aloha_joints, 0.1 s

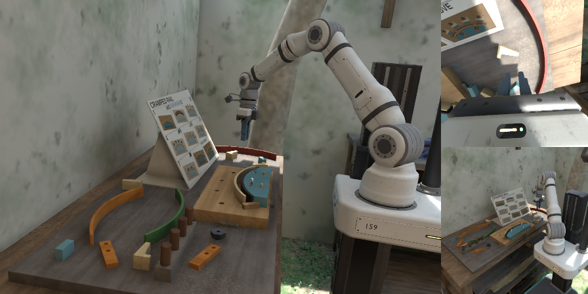R joints 127 40 84 1 56 -29, -311 -487 120, 1 0 -100, -99 16 -1, 17. Torso joints 469. Base. Camera 1165 -223 457, -94 -23 -25, -26 96 7
[2.225, 0.701, 1.467, 0.010, 0.982, -0.501, 0.16, 0.469, 0.000, 0.000, 0.000]

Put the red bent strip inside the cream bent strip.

[2.285, 0.805, 1.293, 0.001, 1.041, -0.724, 0.16, 0.469, 0.000, 0.000, 0.000]
